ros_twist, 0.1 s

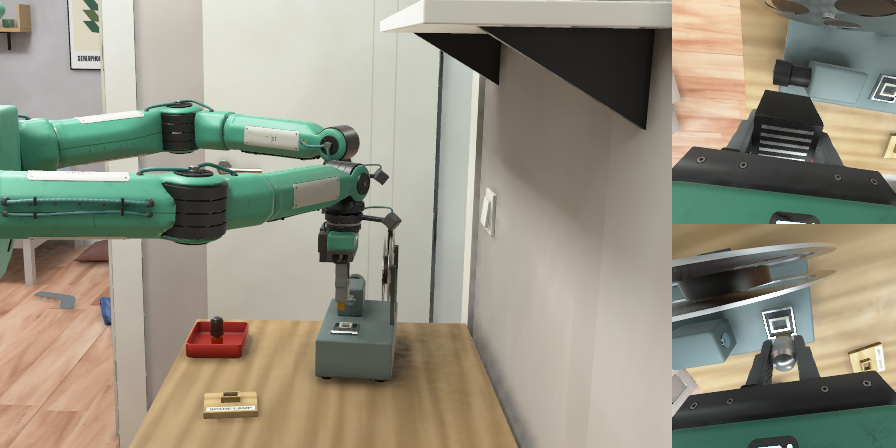R 730 76 955, -1 -1 -100, -23 -97 1, 26. L 740 278 1000, -1 0 -100, -23 -97 0, 58. Base. Camera 531 -1445 1414, 12 97 -21, 99 -12 1

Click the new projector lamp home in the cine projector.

right_twist: {linear: {x: 0.007, y: 0.006, z: 0.005}, angular: {x: 0.00, y: 0.00, z: 0.00}}
right_gripper: {position: 0.000}
left_twist: {linear: {x: 0.000, y: 0.000, z: 0.000}, angular: {x: 0.00, y: 0.00, z: 0.00}}
left_gripper: {position: 0.048}
cmd_vel: {linear: {x: 0.000, y: 0.000}, angular: {z: 0.00}}
